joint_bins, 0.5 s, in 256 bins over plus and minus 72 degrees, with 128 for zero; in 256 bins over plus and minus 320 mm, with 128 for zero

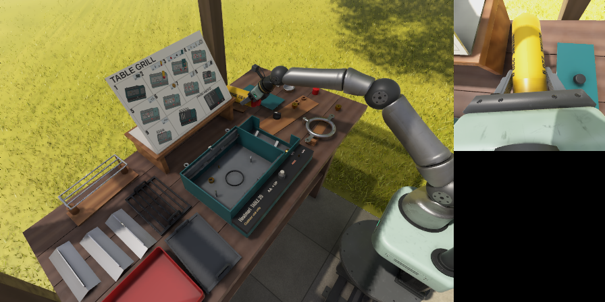R joints 9 49 22 55 -17 35 1, 857 37 74, 68 10 -73, 15 -99 0, 64. Torso joints 297. Base. Camera 259 778 775, 48 -46 -75, -74 -66 -7

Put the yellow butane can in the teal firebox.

124 88 116 186 127 108 151 126 128 128 128 128
